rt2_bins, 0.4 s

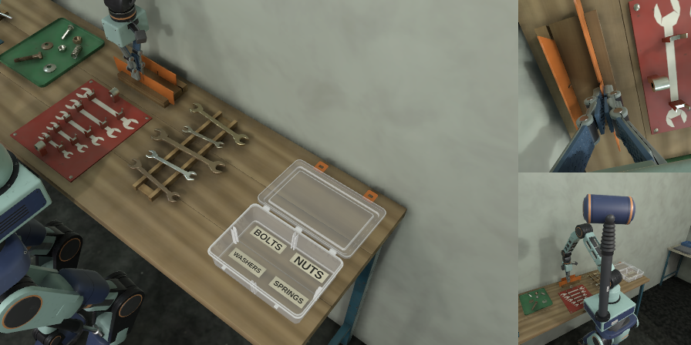R 521 105 854, 0 0 -100, -100 -1 0, 1. Base. Camera -140 -866 1851, 48 40 -79, 64 -77 0

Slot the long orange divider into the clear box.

0 127 124 179 128 128 128 255 128 128 128
